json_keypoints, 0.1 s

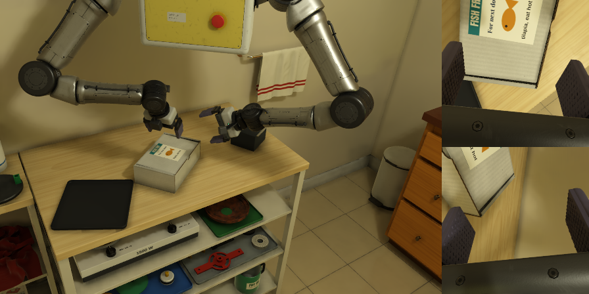R 71 -32 199, 17 89 -42, 9 41 91, 94. L 3 109 211, 42 -7 -91, -20 -98 -2, 94. Base. Camera -1137 -192 912, 83 8 -55, 13 -99 5
{"right": {"points": [50.6, -139.2, 249.8, 66.3, -56.0, 147.5, 76.0, -8.8, 250.6]}, "left": {"points": [-47.1, 117.4, 319.9, -8.1, 53.3, 210.3, 14.3, 165.1, 212.2]}, "base": [0.0, 0.0, 0.000]}

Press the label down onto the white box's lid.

{"right": {"points": [51.1, -139.3, 249.9, 66.8, -56.1, 147.5, 76.5, -8.9, 250.7]}, "left": {"points": [-21.2, 118.7, 288.7, 16.7, 51.1, 180.8, 39.1, 162.9, 178.9]}, "base": [-0.1, 0.0, 0.000]}
